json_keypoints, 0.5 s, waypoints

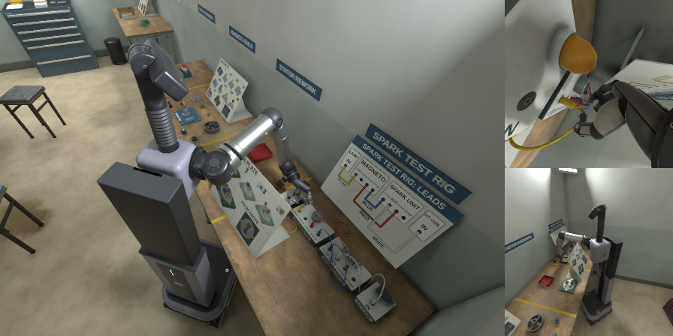R 230 -482 91, -88 -11 -46, 11 -99 3, 13, tips 14 21 91, 14 57 92, 5 37 62, -8 33 56. Base. Camera -432 -428 986, 66 19 -73, 30 -95 3
{"arm": {"points": [336.2, -469.0, 146.0, 228.4, -465.3, 90.7, 232.0, -498.3, 91.6], "thumb": [14.3, 21.1, 90.8], "index": [14.2, 57.2, 91.9], "middle": [5.1, 36.6, 62.2], "ring": [-8.5, 33.5, 55.6]}, "base": [0.0, 0.0, 0.000]}

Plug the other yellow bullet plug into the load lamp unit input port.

{"arm": {"points": [340.7, -469.8, 214.0, 259.7, -428.6, 133.8, 245.5, -458.4, 139.8], "thumb": [14.4, 21.1, 90.8], "index": [14.2, 57.0, 91.9], "middle": [5.1, 36.6, 62.3], "ring": [-8.5, 33.5, 55.7]}, "base": [-0.2, 0.2, 0.000]}
